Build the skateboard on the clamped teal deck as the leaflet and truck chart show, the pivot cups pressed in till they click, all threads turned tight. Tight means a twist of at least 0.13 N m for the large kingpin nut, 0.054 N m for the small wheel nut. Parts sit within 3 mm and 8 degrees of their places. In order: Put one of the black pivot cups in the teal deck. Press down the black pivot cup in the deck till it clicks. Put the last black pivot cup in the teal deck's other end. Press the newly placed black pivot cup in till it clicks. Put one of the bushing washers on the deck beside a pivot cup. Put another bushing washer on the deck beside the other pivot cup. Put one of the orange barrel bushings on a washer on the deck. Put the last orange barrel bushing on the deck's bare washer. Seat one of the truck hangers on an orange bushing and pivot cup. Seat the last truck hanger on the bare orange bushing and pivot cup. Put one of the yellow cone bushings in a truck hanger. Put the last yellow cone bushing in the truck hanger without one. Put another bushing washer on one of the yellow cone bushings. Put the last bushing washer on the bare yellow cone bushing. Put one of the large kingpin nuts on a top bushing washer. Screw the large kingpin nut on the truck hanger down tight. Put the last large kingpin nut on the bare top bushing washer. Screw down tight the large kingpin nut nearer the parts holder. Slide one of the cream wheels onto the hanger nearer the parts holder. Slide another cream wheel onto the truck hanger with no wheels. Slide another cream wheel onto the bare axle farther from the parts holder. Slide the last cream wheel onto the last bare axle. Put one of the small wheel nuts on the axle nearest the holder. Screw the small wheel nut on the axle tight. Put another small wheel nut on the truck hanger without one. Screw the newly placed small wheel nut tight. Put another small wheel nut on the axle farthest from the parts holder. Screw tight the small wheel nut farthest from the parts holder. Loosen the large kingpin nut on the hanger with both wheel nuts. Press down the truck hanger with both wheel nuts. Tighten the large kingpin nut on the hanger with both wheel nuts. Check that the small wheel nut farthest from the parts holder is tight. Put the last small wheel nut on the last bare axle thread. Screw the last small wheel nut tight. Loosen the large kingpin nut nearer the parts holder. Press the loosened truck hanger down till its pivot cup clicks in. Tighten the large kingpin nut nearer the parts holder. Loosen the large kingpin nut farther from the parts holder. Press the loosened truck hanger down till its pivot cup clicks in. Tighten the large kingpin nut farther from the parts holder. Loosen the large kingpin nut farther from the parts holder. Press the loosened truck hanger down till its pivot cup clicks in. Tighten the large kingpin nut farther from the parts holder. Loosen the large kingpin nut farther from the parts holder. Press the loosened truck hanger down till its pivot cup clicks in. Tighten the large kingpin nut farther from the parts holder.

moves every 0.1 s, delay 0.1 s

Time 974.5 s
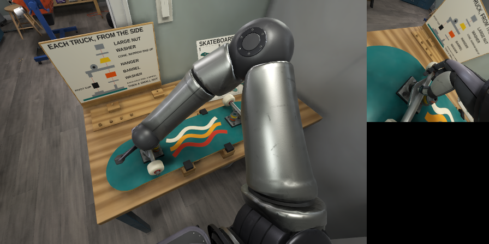C551 R464629327500600500449500586018t512518604i516560606m505537563r491534555e530532312 E475552

Rt500499500i498500499
R500500500i498500500
Rt500500501
hold
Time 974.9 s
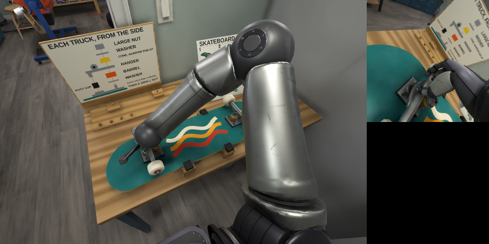C551 R464630328500600500445500583020t513517604i514561605m505537563r491534555e531533312 E475552

Rt500501501i499499500
R499501500t499501500
R497503501
R496504502t499501499
